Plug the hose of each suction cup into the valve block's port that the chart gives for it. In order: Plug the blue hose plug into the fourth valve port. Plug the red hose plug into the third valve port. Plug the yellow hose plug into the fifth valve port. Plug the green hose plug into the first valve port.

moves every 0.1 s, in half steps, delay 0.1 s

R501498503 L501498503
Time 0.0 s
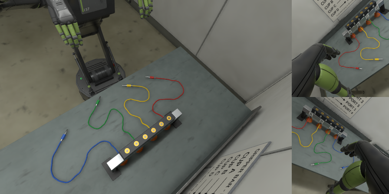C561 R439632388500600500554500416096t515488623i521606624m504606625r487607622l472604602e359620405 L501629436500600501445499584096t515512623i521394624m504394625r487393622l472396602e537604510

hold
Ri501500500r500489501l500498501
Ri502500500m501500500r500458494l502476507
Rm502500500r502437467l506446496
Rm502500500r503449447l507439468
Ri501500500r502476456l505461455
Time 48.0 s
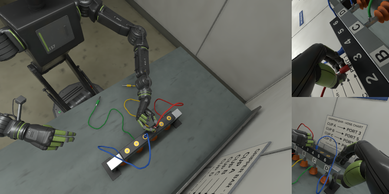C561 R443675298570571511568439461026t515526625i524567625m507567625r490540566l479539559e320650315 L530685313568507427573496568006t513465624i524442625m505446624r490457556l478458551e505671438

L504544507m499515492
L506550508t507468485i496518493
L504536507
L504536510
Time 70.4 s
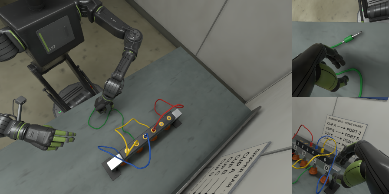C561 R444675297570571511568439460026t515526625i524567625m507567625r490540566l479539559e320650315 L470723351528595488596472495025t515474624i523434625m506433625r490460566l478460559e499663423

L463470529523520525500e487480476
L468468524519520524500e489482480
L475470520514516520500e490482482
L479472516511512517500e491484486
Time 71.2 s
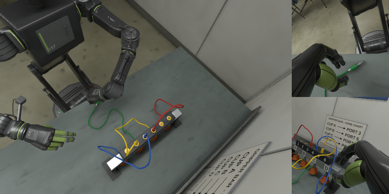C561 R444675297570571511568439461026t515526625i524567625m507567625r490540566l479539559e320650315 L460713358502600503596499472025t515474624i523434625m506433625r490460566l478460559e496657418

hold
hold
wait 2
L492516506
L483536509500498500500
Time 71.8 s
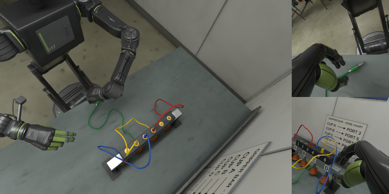C561 R444675297570571512568439461026t515526625i524567625m507567625r490540566l479539559e320650315 L459713358501600503596500472025t515474624i523434625m506433625r490460566l478460559e496658418

L479552513500494500500
L480558511500492500500e499528504
L487552507e494522497
L494540506
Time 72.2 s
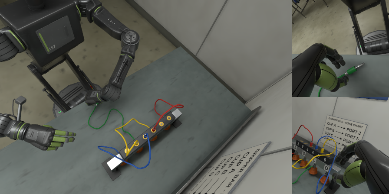C561 R444675297570571511568439461026t515526625i524567625m507567625r490540566l479539559e320650315 L455724360501600504597500475025t515474624i523434625m506433625r490460566l478460559e496662418

L499526504
L500516503
L500508503
hold
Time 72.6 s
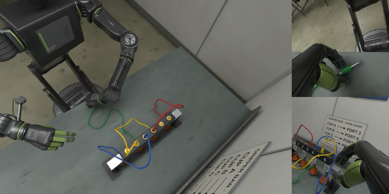C561 R444675297570571512568439461026t515526625i524567625m507567625r490540566l479539559e320650315 L454731360501600504597500476025t515474624i523434625m506433625r490460566l478460559e495666418

hold
Lt500497500i500504500m500504500
hold
Lt500497500i500505500
Lt500497501i500505500m500504501
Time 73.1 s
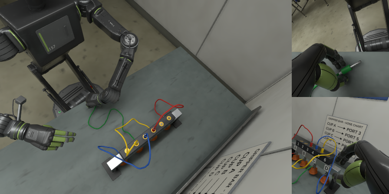C561 R443675297570571511568439461026t515526625i524567625m507567625r490540566l479539559e320650315 L454731360500600504597500476020t515472624i524436625m506436625r490460566l478460559e495666418

L501500501t500497501i500505500
Lt500496500i500506500m500504500
L500500503t499494500i500506500m500505500
Lt499499500i500501500m500505500
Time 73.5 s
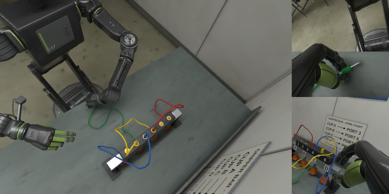C561 R444675297570571511568439461026t515526625i524567625m507567625r490540566l479539559e320650315 L455731360501600504597500476013t516469625i524441626m506440625r490460566l478460559e495666418

Lm500505500
Lt500496499i500501499m500501500
Lt501488497i499508498m500503498r500500499l501500500
Lt501480493i498511496m499506496r500500497l501500498
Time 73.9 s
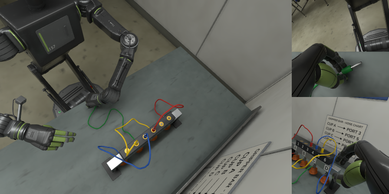C561 R444675297570571512568439461026t515526625i524567625m507567625r490540566l479539559e320650315 L454731360501600504597500476010t515469625i524442626m506445626r490460566l478460559e495666418

Lt502475491i497513495m499509495
Li497513495r500500497l501500497
Lr500500497
Ll500500498
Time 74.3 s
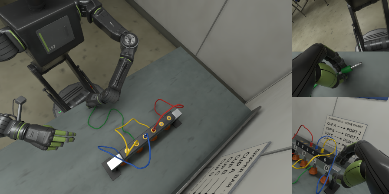C561 R444675297570571511568439461026t515526625i524567625m507567625r490540566l479539559e320650315 L455731360501600504597500476007t515466625i524443626m506444625r490460563l479460557e495666418

L500502503r500500497l500500498
hold
Lr500500497l500499498
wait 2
Lr499499498l500499498
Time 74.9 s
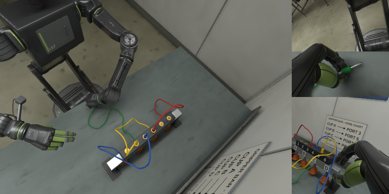C561 R444675297570571511568439461026t515526625i524567625m507567625r490540566l479539559e320650315 L455731360501600504597500476007t515466625i524443626m506444625r491460558l479459553e495666418

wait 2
L500492503r500498499
L501476504499500499500
L506452503493496499500
L514436503487492496500e526456525
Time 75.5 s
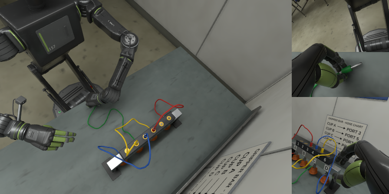C561 R444675297570571512568439460026t515526625i524567625m507567625r490540566l479539559e320650315 L455729360501600503597500476007t515466625i524443626m506444625r490458556l478459551e496665419

L525426503479488493500
L533424501472484492500
L538430501470482490500
L542438500470482490500
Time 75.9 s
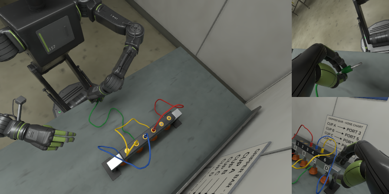C561 R443675297570571512568439461026t515526625i524567625m507567625r490540566l479539559e320651315 L460714359506599489599492485007t515466625i524443626m506444625r490458556l478459551e503656427

L544444498470482490500
L545448497470482490500e520470554
L547452495470484490500
L547454495470484490500
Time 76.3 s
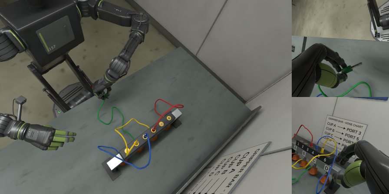C561 R444675297570571512568439461026t515526625i524567625m507567625r490540566l479539559e320650315 L470701358517593468598483502007t514466625i524443626m506444625r490457556l478459551e508649440

L549458495470482490500
L549460495469482489500
L551462494469482489500
L552462493470484490500
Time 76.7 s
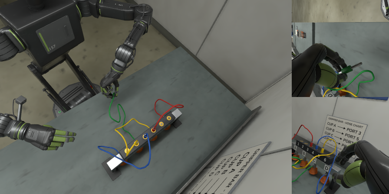C561 R444675297570571512568439461026t515526625i524567625m507567625r490540566l479539559e320650315 L481692356529582452595477519007t514466625i524443626m506444625r490457556l478459551e511646452

L552464493470484490500e505496541
L554468491469482489500e503494537
L555468490469482489500
L554470488470482490500
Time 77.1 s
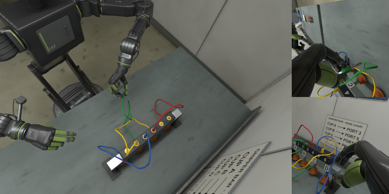C561 R444675298570571512568439460026t515526625i524567625m507567625r490540566l479539559e320650315 L493684353543567439590476537007t514466625i524443626m506444625r490457556l478459551e512645461

L554472488470482490500
L558472487469482489500
L559472485469484489500
L559474483470484490500
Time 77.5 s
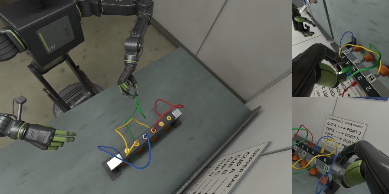C561 R444675298570571511568439461026t515526625i524567625m507567625r490540566l479539559e320650315 L506677349556549433582480554007t514466625i524443626m506444625r490457556l478459551e513648466

L561474481470482490500
L565476480469482489500
L566478475469482489500
L568478471469482489500
